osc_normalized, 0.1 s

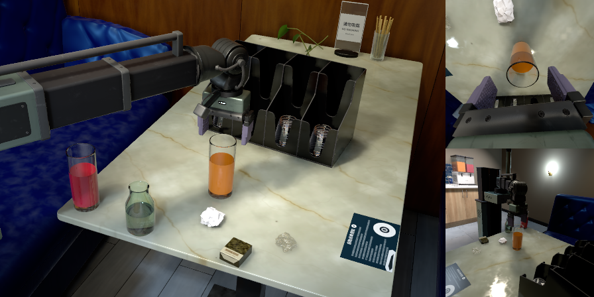R 629 -343 175, 0 0 -100, 0 100 0, 94. Base. Camera -345 -692 752, 81 29 -51, 37 -93 5

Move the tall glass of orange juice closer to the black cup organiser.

[0.000, 0.000, -0.062, 0.000, 0.000, 0.000, -1.00, 0.000, 0.000, 0.000]
